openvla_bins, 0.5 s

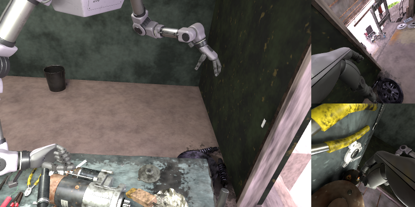R -299 228 801, 94 35 -2, 15 -36 92, 0, tips 12 43 122, 21 53 124, 5 44 68, -11 41 60, -27 39 55. L 283 -182 1244, -7 83 55, -88 -31 35, 96, tips 15 12 123, 26 -105 124, 5 -106 125, -16 -106 122, -40 -102 103. Base. Camera 706, 7 -83 -55

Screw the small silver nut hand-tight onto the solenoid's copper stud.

128 128 129 128 128 128 24 129 126 129 128 130 128 128 127 131 127 129 131 128 127 131 128 128 128 128 128 128 255 128 128 128 128 128 128 128 128 128 128 128 128 128 128 128 128 128 128
